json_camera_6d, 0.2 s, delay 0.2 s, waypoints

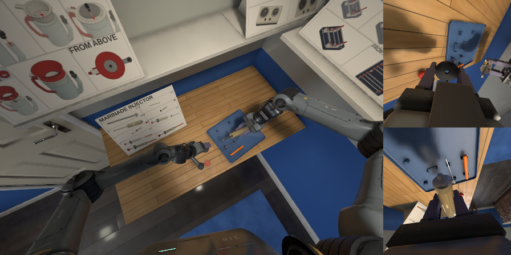R 273 24 768, -44 52 73, 43 84 -33, 32. L 74 114 769, 61 -2 79, 65 -56 -51, 53. Base. Head -9 69. Camera 873, 0 -36 -93
{"right": {"position": [0.273, 0.024, 0.768], "rotation": [0.786, -0.173, 0.594, 0.434, 0.838, -0.330], "gripper": 0.032}, "left": {"position": [0.074, 0.114, 0.769], "rotation": [-0.453, -0.828, 0.329, 0.651, -0.560, -0.512], "gripper": 0.053}, "base": [0.000, 0.000, 0.000], "head": [-0.149, 1.202]}

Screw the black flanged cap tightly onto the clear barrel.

{"right": {"position": [0.273, 0.024, 0.768], "rotation": [0.788, -0.176, 0.591, 0.433, 0.839, -0.328], "gripper": 0.000}, "left": {"position": [0.079, 0.110, 0.744], "rotation": [-0.541, -0.706, 0.458, 0.403, -0.695, -0.595], "gripper": 0.043}, "base": [0.000, 0.000, 0.000], "head": [-0.148, 1.201]}
